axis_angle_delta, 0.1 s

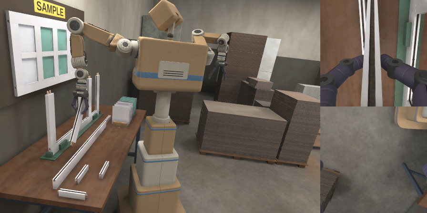R 171 -496 1228, 0 0 -100, 0 100 0, 126, tips 0 -74 146, 0 74 147. L 13 532 987, -16 4 -99, 34 94 -2, 11, tips 0 13 145, 0 -14 146. Base. Camera -1252 442 1453, 90 -30 -30, -28 -95 11

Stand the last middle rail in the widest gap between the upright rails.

right position: 0.0 0.0 0.0; rotation: 0.62 0.78 0.08 0.1
left position: 4.0 1.0 1.3; rotation: -0.31 -0.95 -0.03 14.9; gripper: 0.0; thumb: 0.0 -2.9 -1.7; index: 0.0 4.4 -3.1
base: 0.0 0.0 0.0
